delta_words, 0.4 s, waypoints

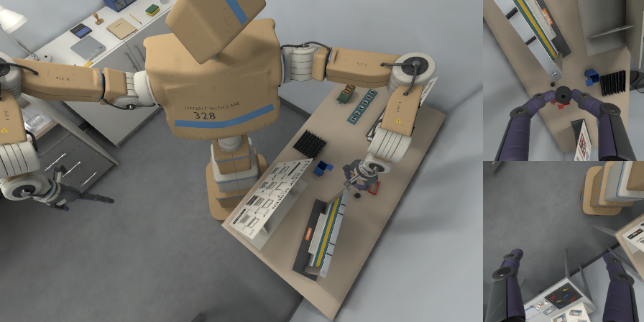R -541 702 173, 0 100 0, 99 0 16, 126, tips 0 -74 146, 0 74 147. L 373 819 279, 7 100 6, -59 -1 81, 21, tips 0 19 146, 0 -19 146. Base. Camera 1149, -5 91 41, 100 5 0

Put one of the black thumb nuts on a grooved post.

R right 0 tipaway 0 L left 15 up 10 near 27 tipnear 3 ccw 5 tipleft 4 close 15t500485494i500522491 B500500500
